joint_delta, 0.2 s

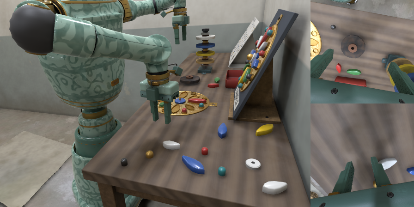R joints 98 46 -108 109 -123 86 -39, 462 -209 68, 1 0 -100, 98 -18 1, 35. L joints 113 85 -93 132 137 -118 87, 353 359 221, 1 0 -100, 0 100 0, 110. Torso joints 284. Base. Camera 709 -757 388, -40 82 -41, 91 40 -8

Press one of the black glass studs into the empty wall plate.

R512607478543495492439500 L500500500500500499501500
